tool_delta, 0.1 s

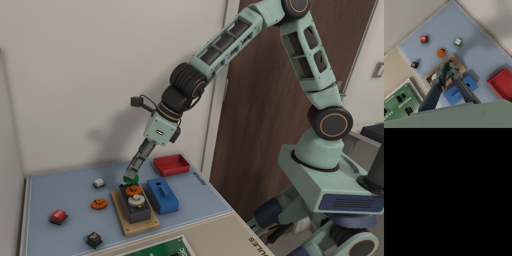R -114 392 587, -44 90 -2, -5 0 100, 11. Camera 504, 5 40 92, 99 -11 0

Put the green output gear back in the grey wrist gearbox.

R499499502500500500489
